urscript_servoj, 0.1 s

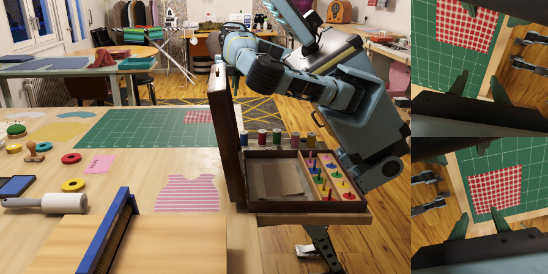R joints 144 18 -83 95 104 -101 -11, 486 -36 143, 11 -2 -99, 99 1 10, 50. L joints 143 25 -82 101 104 -101 -11, 481 77 141, 10 0 -100, -100 0 -10, 50. Torso joints 295. Base. Camera 531 1404 523, 3 -92 -40, -100 -2 -3
servoj([2.5071, 0.3055, -1.4452, 1.6639, 1.8126, -1.7581, -0.1877]) # right
rq_move(138) # right
servoj([2.4892, 0.4357, -1.4233, 1.7646, 1.8217, -1.7627, -0.1983]) # left
rq_move(139) # left
set_torso([0.295])
set_base([0.000, 0.000, 0.0000])

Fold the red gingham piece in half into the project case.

servoj([2.4816, 0.3202, -1.4557, 1.6456, 1.7967, -1.7509, -0.2198]) # right
servoj([2.4653, 0.4053, -1.4358, 1.7117, 1.8039, -1.7543, -0.2293]) # left
set_base([0.000, 0.000, 0.0001])
